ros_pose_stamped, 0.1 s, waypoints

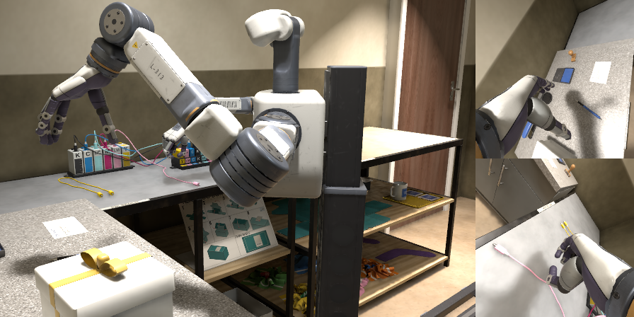R 463 -359 88, 14 -6 -99, 55 83 2, 9, tips 18 30 106, 18 65 107, 7 43 74, -10 40 66, -21 39 60. L 420 460 315, 0 0 -100, -100 0 0, 96, tips 15 12 123, 21 -106 124, 4 -106 125, -13 -107 122, -28 -104 102. Base. Camera 38 1239 458, 11 -97 -22, -99 -12 0
right_pose: {position: {x: 0.4628, y: -0.3586, z: 0.0879}, orientation: {x: 0.290, y: 0.954, z: -0.010, w: 0.074}}
right_gripper: {position: 0.0091}
right_thumb: {thumb_x: 0.0176, thumb_y: 0.0298, thumb_z: 0.1062}
right_index: {index_x: 0.0176, index_y: 0.0647, index_z: 0.1074}
right_middle: {middle_x: 0.0066, middle_y: 0.0431, middle_z: 0.0738}
right_ring: {ring_x: -0.0097, ring_y: 0.0401, ring_z: 0.0659}
right_little: {little_x: -0.0214, little_y: 0.0388, little_z: 0.0597}
left_pose: {position: {x: 0.4203, y: 0.4602, z: 0.3148}, orientation: {x: 0.707, y: -0.707, z: 0.000, w: 0.000}}
left_gripper: {position: 0.0960}
left_thumb: {thumb_x: 0.0151, thumb_y: 0.0120, thumb_z: 0.1231}
left_index: {index_x: 0.0211, index_y: -0.1057, index_z: 0.1242}
left_middle: {middle_x: 0.0040, middle_y: -0.1062, middle_z: 0.1253}
left_ring: {ring_x: -0.0125, ring_y: -0.1069, ring_z: 0.1216}
left_little: {little_x: -0.0281, little_y: -0.1044, little_z: 0.1022}
base: {forward: 0.0000, left: 0.0000, turn_left: 0.000}

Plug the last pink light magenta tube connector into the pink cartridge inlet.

right_pose: {position: {x: 0.4024, y: -0.3272, z: 0.0590}, orientation: {x: 0.310, y: 0.947, z: 0.033, w: -0.084}}
right_gripper: {position: 0.0101}
right_thumb: {thumb_x: 0.0177, thumb_y: 0.0293, thumb_z: 0.1066}
right_index: {index_x: 0.0182, index_y: 0.0641, index_z: 0.1074}
right_middle: {middle_x: 0.0066, middle_y: 0.0432, middle_z: 0.0740}
right_ring: {ring_x: -0.0098, ring_y: 0.0401, ring_z: 0.0657}
right_little: {little_x: -0.0210, little_y: 0.0388, little_z: 0.0580}
left_pose: {position: {x: 0.4205, y: 0.4602, z: 0.3147}, orientation: {x: 0.708, y: -0.707, z: 0.000, w: 0.000}}
base: {forward: -0.0002, left: -0.0002, turn_left: 0.000}
